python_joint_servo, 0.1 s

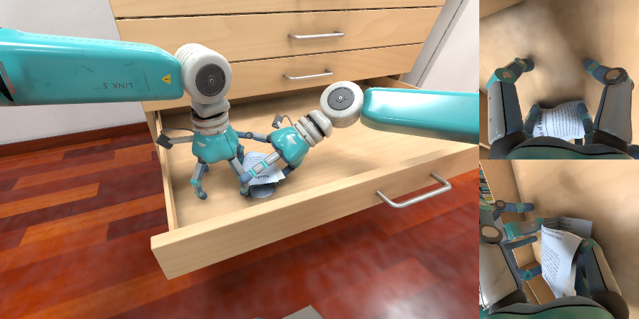R joints 32 47 -29 102 84 -51 163, 455 -164 300, 10 75 -65, -76 -36 -54, 102, tips 0 -102 102, 14 0 123, 0 13 123, -100 0 104. L joints 89 6 -77 66 -118 75 110, 467 -103 300, 0 -9 -100, 88 48 -4, 96, tips 0 53 123, 53 0 123, 0 -56 123, -52 0 123. Torso joints 18. Camera 163 -29 607, 72 -27 -64, -34 -94 0
right.servo_j([0.563, 0.828, -0.510, 1.784, 1.468, -0.891, 2.846])
right.gripper.move(0.102)
right.move_thumb(0.000, -0.102, 0.102)
right.move_index(0.014, 0.000, 0.123)
right.move_middle(0.000, 0.013, 0.123)
right.move_ring(-0.100, 0.000, 0.104)
left.servo_j([1.556, 0.100, -1.340, 1.158, -2.066, 1.304, 1.914])
left.gripper.move(0.096)
left.move_thumb(0.000, 0.053, 0.123)
left.move_index(0.053, 0.000, 0.123)
left.move_middle(0.000, -0.056, 0.123)
left.move_ring(-0.052, 0.000, 0.123)
torso.move(0.018)

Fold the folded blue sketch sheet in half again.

right.servo_j([0.566, 0.824, -0.512, 1.780, 1.469, -0.891, 2.843])
right.gripper.move(0.104)
right.move_thumb(0.000, -0.103, 0.102)
right.move_index(0.015, 0.000, 0.124)
right.move_middle(0.000, 0.015, 0.123)
right.move_ring(-0.101, 0.000, 0.103)
left.servo_j([1.573, 0.094, -1.352, 1.136, -2.047, 1.304, 1.811])
left.move_middle(0.000, -0.055, 0.123)
left.move_ring(-0.056, 0.000, 0.123)
